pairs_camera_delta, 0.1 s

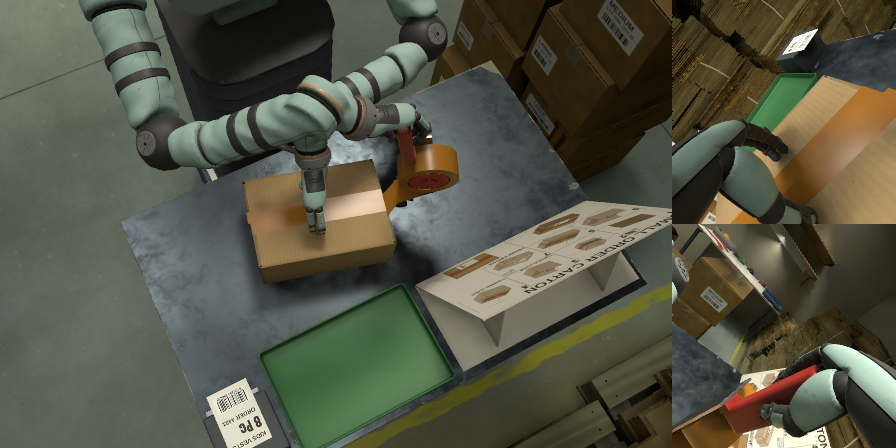R 112 -139 1071, 29 35 89, 94 -29 -19, 15, tips 16 25 104, 19 54 105, 3 52 104. L -45 -25 1277, -2 38 92, -19 -91 37, 61, tips 10 -4 104, 18 -77 105, 4 -78 105. Base. Camera 2092, 2 -37 -93

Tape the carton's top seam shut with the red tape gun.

R: position x=+0 y=+5 z=+2 rotation rx=-1.2 ry=-2.4 rz=+1.5 grip=-15 thumb thumb_x=+1 thumb_y=+34 thumb_z=-17 index index_x=-3 index_y=-24 index_z=-12 middle middle_x=+1 middle_y=-10 middle_z=-5 | L: position x=+0 y=+2 z=+8 rotation rx=+0.0 ry=+0.1 rz=+0.0 grip=-15 thumb thumb_x=+2 thumb_y=-2 thumb_z=+1 index index_x=+0 index_y=+0 index_z=+0 middle middle_x=+0 middle_y=+4 middle_z=+0 | base forward=+0 left=+0 turn_left=+0.0
